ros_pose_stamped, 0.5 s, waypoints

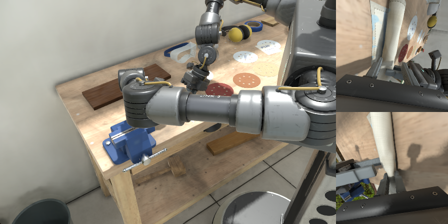R 457 -70 40, 31 45 -84, -48 -69 -55, 16. L 506 -69 59, -46 -68 -57, -32 -47 82, 53. Base. Camera 188 746 732, 30 -70 -65, -93 -35 -5
right_pose: {position: {x: 0.4568, y: -0.0704, z: 0.0396}, orientation: {x: -0.915, y: 0.286, z: -0.083, w: 0.272}}
right_gripper: {position: 0.0160}
left_pose: {position: {x: 0.5058, y: -0.0693, z: 0.0587}, orientation: {x: 0.847, y: -0.262, z: -0.137, w: 0.441}}
left_gripper: {position: 0.0529}
base: {forward: 0.0000, left: 0.0000, turn_left: 0.000}

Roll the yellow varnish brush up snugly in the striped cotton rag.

right_pose: {position: {x: 0.4654, y: -0.0600, z: 0.0280}, orientation: {x: -0.950, y: 0.295, z: 0.028, w: -0.100}}
right_gripper: {position: 0.0139}
left_pose: {position: {x: 0.5922, y: 0.0081, z: 0.1223}, orientation: {x: 0.857, y: -0.266, z: -0.132, w: 0.422}}
left_gripper: {position: 0.0381}
